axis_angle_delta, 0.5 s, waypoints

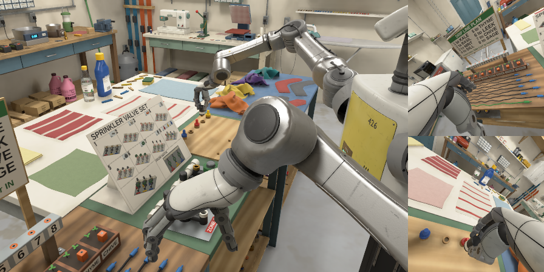R 513 -738 975, 0 -1 -100, 65 -76 1, 18, tips 16 32 134, 26 66 136, 6 67 135, -11 46 60. L 560 332 1179, 0 0 -100, -100 0 0, 104, tips 9 10 133, 25 -112 135, 7 -113 135, -11 -113 131. Base. Camera 560 716 1567, -4 -89 -46, -100 4 1

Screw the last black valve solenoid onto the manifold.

right position: 1.7 20.0 0.0; rotation: 0.03 0.01 1.00 23.3; gripper: 0.3; thumb: 0.2 2.8 -1.0; index: -0.3 -1.6 -0.6; middle: 0.0 -1.4 -0.6; ring: 0.0 -0.1 0.1
left position: 0.0 0.0 0.0; rotation: -0.57 -0.82 0.05 0.1
base: 0.0 0.0 0.0
